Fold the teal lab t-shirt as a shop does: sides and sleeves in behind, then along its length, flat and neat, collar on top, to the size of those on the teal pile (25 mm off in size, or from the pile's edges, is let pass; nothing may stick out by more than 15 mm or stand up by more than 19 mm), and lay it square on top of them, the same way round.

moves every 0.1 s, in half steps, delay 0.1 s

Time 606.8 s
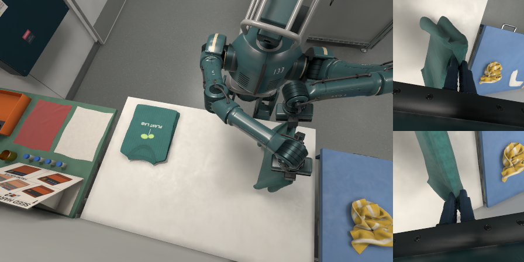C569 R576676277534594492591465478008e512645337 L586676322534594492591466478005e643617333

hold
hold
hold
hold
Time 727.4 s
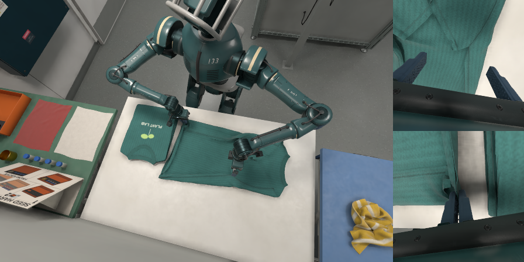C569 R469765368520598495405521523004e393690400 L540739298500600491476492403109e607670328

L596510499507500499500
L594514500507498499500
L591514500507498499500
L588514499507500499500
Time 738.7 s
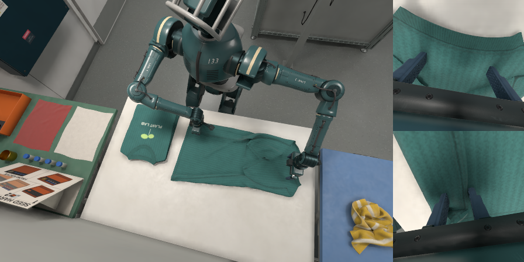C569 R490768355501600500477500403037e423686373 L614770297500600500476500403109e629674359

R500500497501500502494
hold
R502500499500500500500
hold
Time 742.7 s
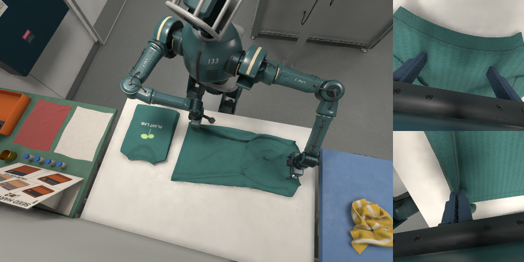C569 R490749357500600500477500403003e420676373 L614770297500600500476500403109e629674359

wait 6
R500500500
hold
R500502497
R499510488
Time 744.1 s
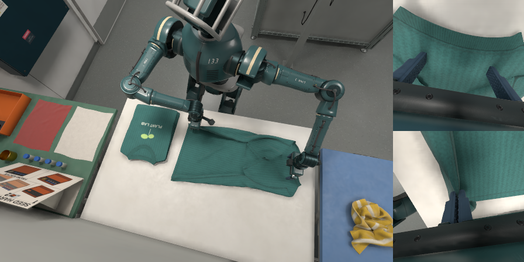C569 R489750354500600500477500403003e420676373 L614770297500600500476500403109e629674359

R495536474
R494538477
R496538478
R498538484
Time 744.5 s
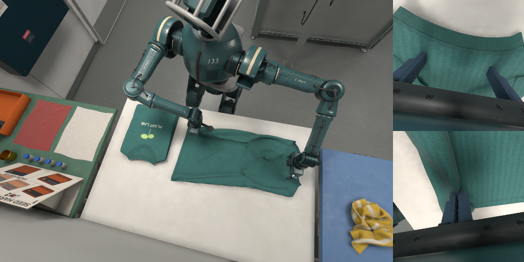C569 R488758348500600501477501403003e421681373 L614770297500600500476500403109e629674359

R499538488
R498534491
R499528493
R500516497
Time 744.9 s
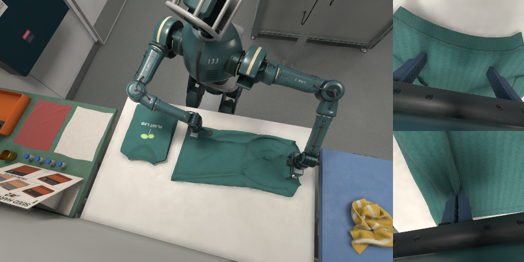C569 R487766346500600501477501403003e423685373 L614770297500600500476500403109e629674359

hold
hold
hold
R499500493500500500510
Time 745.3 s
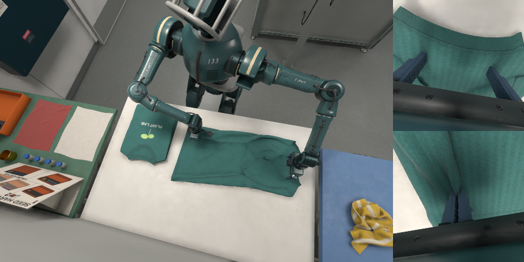C569 R487768346500600500477500403003e423687373 L614770297500600500476500403109e629674359

R497502490500500500517
R499502488
R500502490500500500509
R500500490
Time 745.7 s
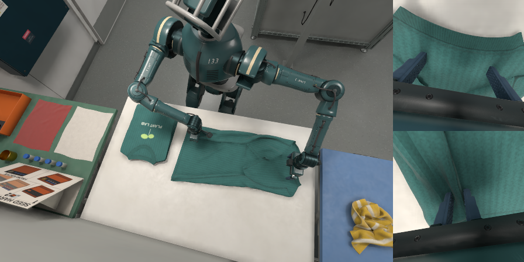C569 R487768344500600500477500403025e424687373 L614770297500600500476500403109e629674359

R498500491500500500508
R498500491
R498500491500500500508
R500500490 L503502500
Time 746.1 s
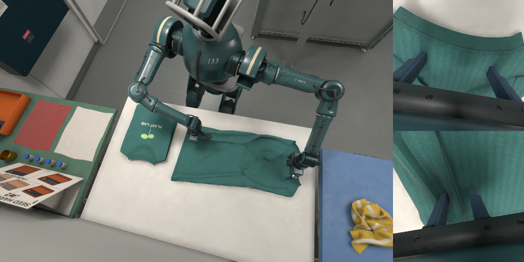C569 R487768342500600500477500403037e424687373 L614770297500600500476500403109e629674359

R500500490500500500506 L503492500500500500490
R498500491 L501474502
R497498492500500500504 L498456501500500500490
R498492494 L490448500499508498460
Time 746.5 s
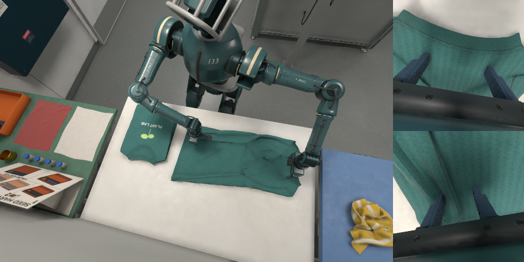C569 R486768340500600500477500403051e424687372 L615768297500600501476501403099e629674360

R499482496 L484450500498518501500
R502466496 L479450499500526500500e505506519
R505448496500502500500 L474448500500530500500
R512434496500510500500 L469448499500534500500
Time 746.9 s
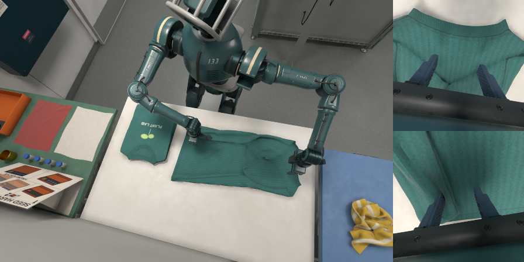C569 R486763339500600500477500403055e423683372 L611755297500600500463500407063e631675365

R518426494500518500500 L468454502500534500500
R527426492500524500500 L466462501500536500500
R532434493500528500500 L466470501500536500500
R537448492500532500500 L463476501500536500500
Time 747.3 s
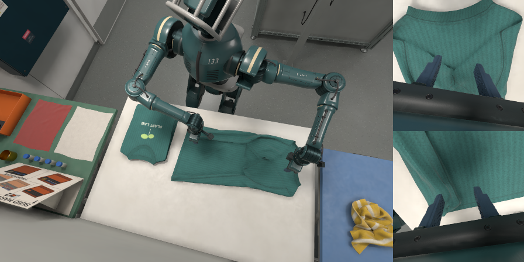C569 R490749338500600500466500406055e425677371 L605747297500600500444500417059e631674366

R538462490500534500500 L463478501500534500500
R538474490500534500500 L463482501500534500500
R540480489500532500500 L463486501500532500500
R537488492500528500500 L467494503502526499500
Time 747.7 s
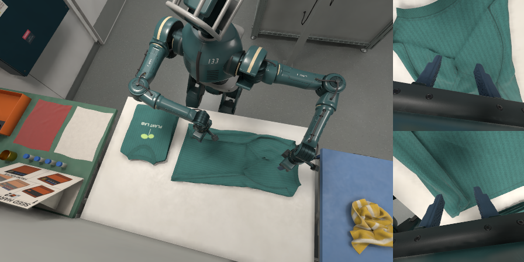C569 R498740336500600500444500417055e431673368 L597742297500600499424500435059e631674364

R532494493502524499500 L472496504500522500500
R518498496502514499500 L484498502500514500500
R507500499500504500500 L494500499
hold
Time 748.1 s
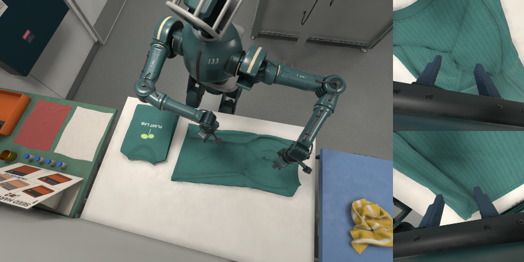C569 R504739334500600501431501427055e437673366 L591741298500600500415500448059e630674362

R500500500
L500500500
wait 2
R498500501
hold
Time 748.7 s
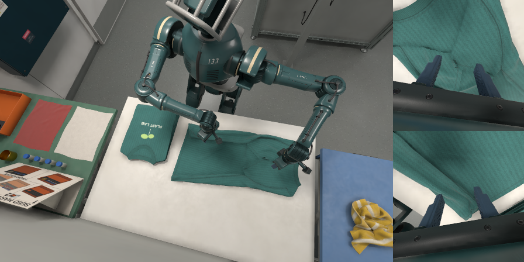C569 R504739334500600500431500427055e437673366 L591741298500600500415500448059e630673361

hold
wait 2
R497500500e497494500 L497500500 B500501500
R496500501e496492501 L494500499 B500502501
R493500501 L493500501 B499503501
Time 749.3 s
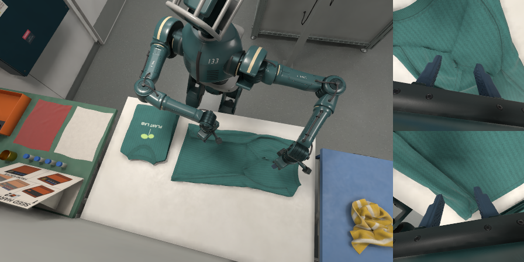C569 R504739334500600500431500427055e437672366 L591741298500600500415500448059e630673361

R491500502 L491500502 B499503502
R488500504500502500500 L488500501 B499504502
R485500504 L484500500500502500500 B499505503
R484500502 L483500501 B499507503
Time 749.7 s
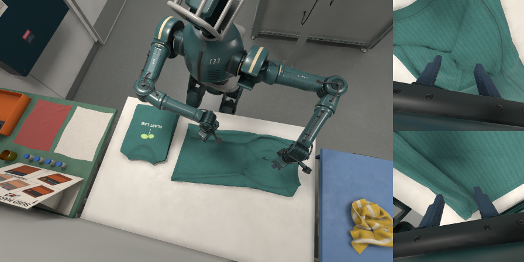C569 R504739335500600500431500428055e437672366 L591741298500600500415500447059e632673360

R482500504 L480500500 B499507503
R479500506500502500500 L478500502 B499508503
R478500507 L476500501500502500500 B498509504
R477500506500502500500 L476500501 B498510504
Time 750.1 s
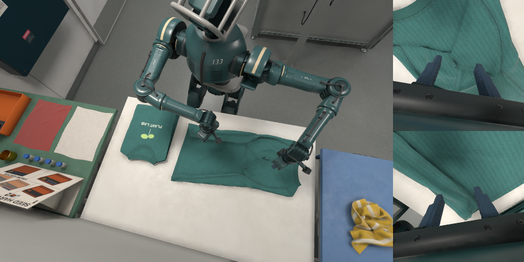C569 R503739334500600500431500427055e436671365 L591741298500600500415500447059e634673359

R477500506 L473500501501502502500 B498510505
R472500507500502500500 L470500501500502500500 B498511505
R469502509500502500500 L467500500500502500500 B498511505
R469500509 L466500501500502500500 B498512505
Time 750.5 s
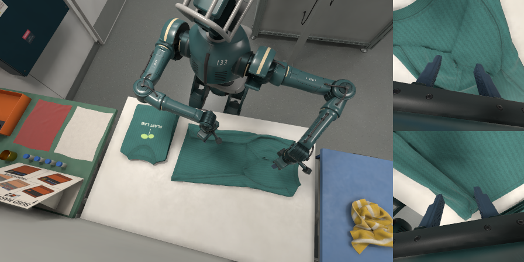C569 R504739334500600500431500427055e436671365 L591741298500600500415500448059e638673356

R468500507501502502500 L464500503500502500500 B498513506
R466500509501504502500 L464500503500504500500 B497514507
R465500510500504500500 L463500501 B497514507
R463500511 L461500502500502500500 B497515507
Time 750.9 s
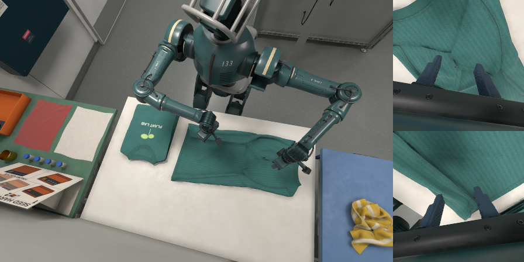C569 R503739334500600500431500427055e437671364 L591741298500600500415500448059e642673352

R462500510500502500500 L458500502500502500500 B497515507
R462500510500504500500 L457500500500504500500 B497515507
R460500511 L456500502 B497516507
R457500510500502500500 L454498503500504500500 B497517507
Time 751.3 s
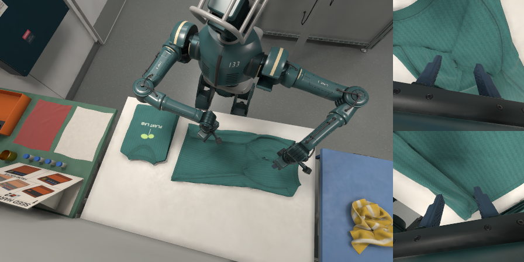C569 R504739334500600500431500427055e436670365 L591741298500600500415500448059e647673347

R457500510501504502500 L456500502 B497517507
R457500510 L454500503 B497517508
R456500512500504500500 L454500503500502500500e480498468 B497517508
R456500512 L454500503500504500500e477496467 B497517508
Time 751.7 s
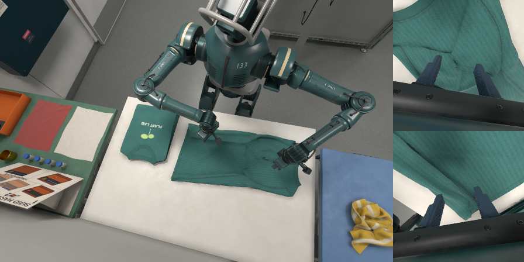C569 R504739334500600500431500427055e437669366 L591741298500600500415500447059e653673340

R456500512500502500500 L453500501500504500500e476496466 B497517508
R456502512501502502500 L451500503500504500500e474496464 B497518508
R457502513501504502500 L453500501e476496466 B496518508
R456500512500504500500 L451500503500504500500e473496465 B496518508
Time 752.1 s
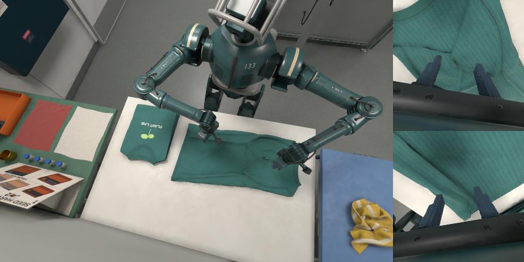C569 R504739334500600500432500427055e439669368 L591741298501600500415501448059e656672333

R456498512 L451500503e470498468 B497517508
R456498512500504500500 L451500503500504500500e470498468 B497517508
R456502512 L453500501e469496473 B497517508
R457500510500504500500 L454500503501502502500 B497517508
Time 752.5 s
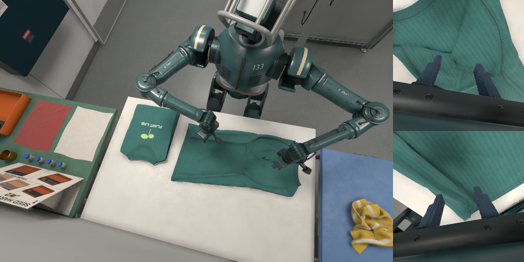C569 R503739334500600500431500427055e439669370 L591741298501600500415501448059e658672329

R457500510 L454498503500504500500 B497517508
R457500510500502500500 L454500500 B497517508
R459502512501502502500 L456500502498502501500 B497517507
R461500512501504502500 L458500502500502503500 B497516507
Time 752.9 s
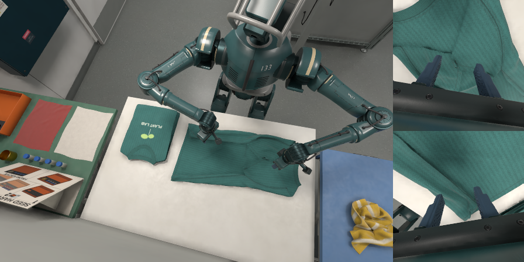C569 R504739334500600500431500427055e441669373 L591741298501600500415501447059e661671323

R462500510 L458500502500504500500 B497515507
R462500510500502500500 L458500502 B497515507
R462500510500502500500 L460500501500502500500 B497515507
R465500510500504500500 L463500501500502500500 B497514506
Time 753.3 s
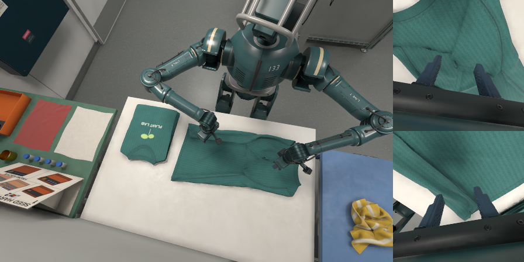C569 R504739334500600500432500427055e445669378 L591741298500600500415500447059e663672318

R466500509e485492527 L464500503500502500500 B497513506
R468500507500502500500 L464498503500504500500 B498513506
R469500506500502500500 L467500500 B498512506
R472500507 L470502501 B498511505
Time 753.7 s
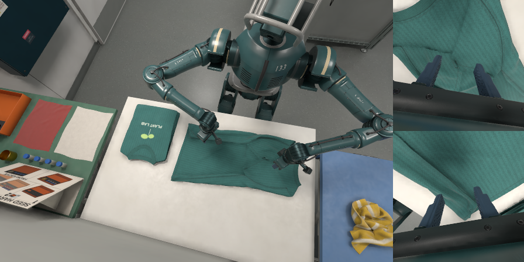C569 R504739334500600500432500427055e447668380 L592741298500600500415500447059e663671316

R473500508500502500500 L470500501500502500500 B498511505
R473500508 L471498502 B498510504
R477500506500502500500 L476500501 B498509504
R479500506 L478500502500502500500 B498508504
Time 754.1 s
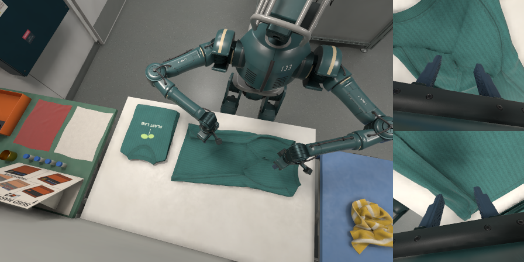C569 R504739334500600500432500427055e450668384 L592741298500600500415500447059e664672313

R481500505e497500512 L480500500e484494492 B499508504
R482500504 L480500500 B499507503
R485500504500502500500 L484500500 B499506503
R488498504 L486498501 B499505502
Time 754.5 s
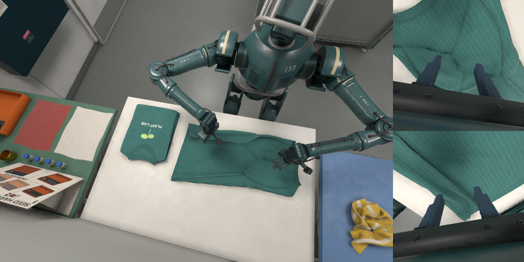C569 R504739334500600500432500427055e451668385 L592741298500600500415501447059e664671312

R490500503 L488500501500502500500 B499504502
R491500502 L490500500 B499503501
R493502501 B500503501
R496500501 L496500501
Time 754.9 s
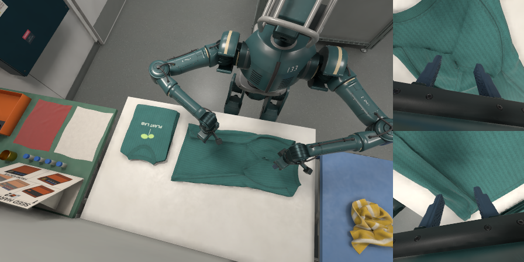C569 R504739334500600500432500427055e453668386 L592741298500600500415500448059e664671312

hold
R500500500
hold
hold
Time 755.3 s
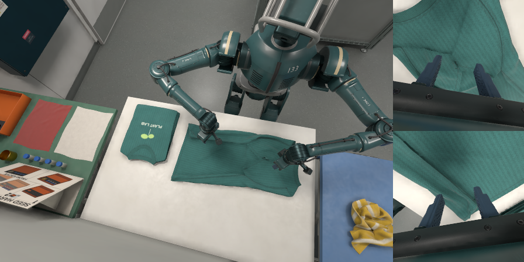C569 R504739334500600500432500427055e453668386 L592741298500600500415500447059e664671312

hold
R510500503500494500496 L494500505500492500488
R521500507500490500500 L489502511500482500500
R527500509500486500500 L484504515500476500500
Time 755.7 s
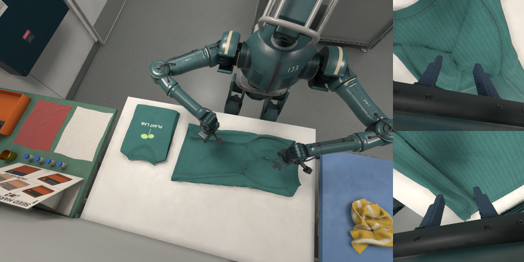C569 R505739334500600500434500425051e453669386 L591741298500600500417500444051e664672311

R530500509500484500500 L482508516500472500500
R534502511500482500500 L482510516500470500500
R537502512500480500500 L485514517500468500500
R538502513500480500500 L485518517500466500500
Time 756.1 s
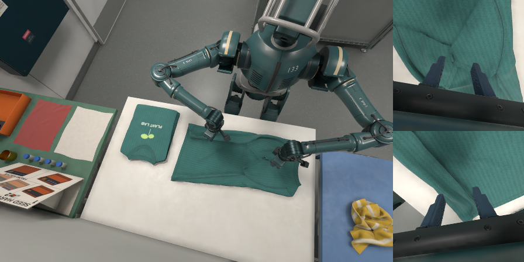C569 R512739336500600500443500418051e454669382 L587743302500600500430501428047e661673310

R542502515500480500500 L485524517498464501500
R542502515500480500500 L487528513498466501500
R544502514500478500500 L488530514500466500500
R543502512500480500500 L491532512500466500500e488514497
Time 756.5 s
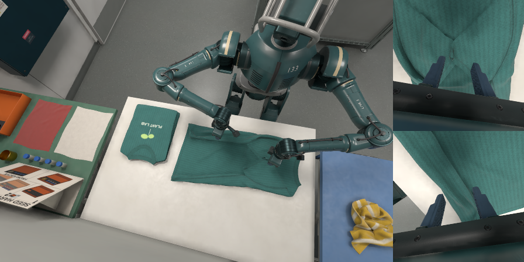C569 R522739340500600500458500409051e458669375 L584749305500600500453500411047e658677309

R542502515500480500500 L493538511500468500500e490512497
R539504515500482500500 L495548509500474500500e489522499
R538504513500482500500 L495560507500480500500
R536504510502484499500 L497568505500486500500
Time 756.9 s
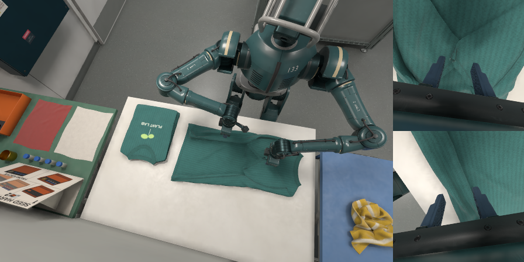C569 R529740342500600500469500405051e461669370 L583757307501600500471500404047e655679309

R530502509502488499500 L498568504500490500500
R518502506500494500500 L500542503500494503500
L500516500
hold
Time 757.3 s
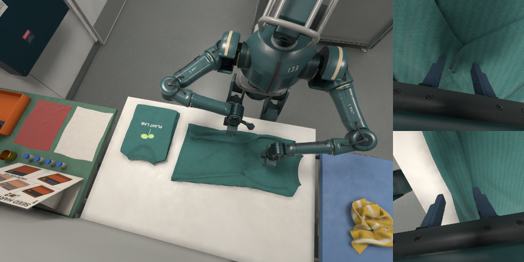C569 R534740344500600500476500403051e465670365 L583768308500600500477500403047e653687310

R500500500
hold
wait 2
L500500497499500498494
L499500496500500500488
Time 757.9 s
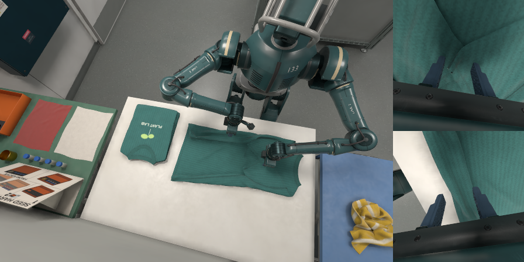C569 R534740344500600500476500403051e465670365 L583768308500600500477500403046e654687310

L498500494500500500500
L499500493500500500493
L499500493
L498500491500500500494
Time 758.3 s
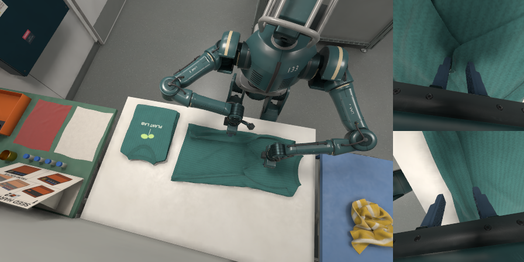C569 R534740344500600500476500403051e465670365 L582768307500600500477500403028e653687310

L497500492
L498500494500500500494
L498500494
L499500493500500500494
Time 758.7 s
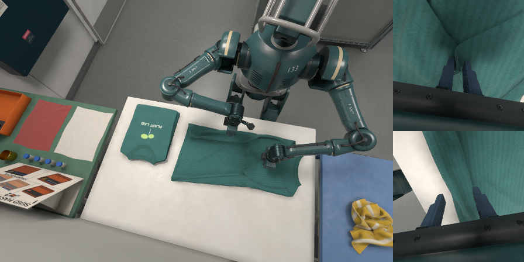C569 R534740344500600500476500403051e465670365 L582768305500600500477500403016e653687309

L499500493
L497500492500500500497
L497500492
L498500494500500500495
